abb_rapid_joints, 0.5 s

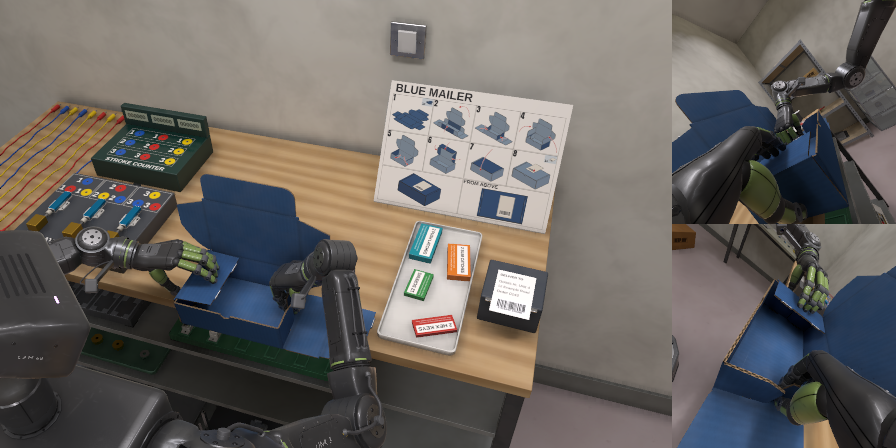R joints 46 21 -27 85 66 -90 -46, 525 -108 867, 5 1 -100, 20 98 2, 0, tips 14 41 124, 20 55 125, 4 54 125, -12 53 122, -25 52 109. L joints 59 52 -71 93 144 -39 -79, 491 87 911, 13 -61 -78, -18 76 -63, 78, tips 15 0 124, 21 -93 126, 4 -92 125, -12 -95 121, -28 -96 107. Torso joints 376. Base. Camera -247 -487 1868, 70 25 -67, 31 -95 -3
T_ROB_R: MoveAbsJ [45.8,21.1,-27.3,85.0,66.1,-90.3,-45.6], vmax, fine, tool0;
T_ROB_R: g_MoveTo 0.0;
T_ROB_R: Set_thumb [14.2,41.0,123.7];
T_ROB_R: Set_index [20.5,54.6,124.9];
T_ROB_R: Set_middle [3.8,54.4,125.3];
T_ROB_R: Set_ring [-12.1,53.3,121.9];
T_ROB_R: Set_little [-25.1,51.8,109.4];
T_ROB_L: MoveAbsJ [58.9,51.5,-71.1,92.8,144.2,-38.9,-79.4], vmax, fine, tool0;
T_ROB_L: g_MoveTo 77.6;
T_ROB_L: Set_thumb [15.2,-0.1,124.1];
T_ROB_L: Set_index [20.8,-93.5,125.6];
T_ROB_L: Set_middle [3.7,-91.8,125.1];
T_ROB_L: Set_ring [-12.4,-94.8,121.2];
T_ROB_L: Set_little [-27.6,-95.6,106.8];
Set_torso [376.1];
Set_base [0.0,0.0,0.0];

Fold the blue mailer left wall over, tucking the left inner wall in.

T_ROB_R: MoveAbsJ [44.8,20.9,-28.2,82.6,65.6,-90.1,-46.6], vmax, fine, tool0;
T_ROB_R: g_MoveTo 0.1;
T_ROB_R: Set_thumb [16.6,46.9,122.0];
T_ROB_R: Set_index [20.6,51.2,124.0];
T_ROB_R: Set_middle [4.0,52.5,124.3];
T_ROB_R: Set_ring [-12.8,51.4,120.7];
T_ROB_R: Set_little [-27.0,50.8,109.0];
T_ROB_L: MoveAbsJ [56.5,49.1,-68.2,90.7,143.0,-40.2,-80.9], vmax, fine, tool0;
T_ROB_L: g_MoveTo 63.9;
T_ROB_L: Set_thumb [15.2,-5.2,124.9];
T_ROB_L: Set_index [20.8,-93.4,125.6];
T_ROB_L: Set_middle [3.6,-90.8,125.0];
T_ROB_L: Set_ring [-12.4,-88.8,121.2];
T_ROB_L: Set_little [-27.6,-91.6,107.8];
Set_base [0.0,-0.1,0.0];
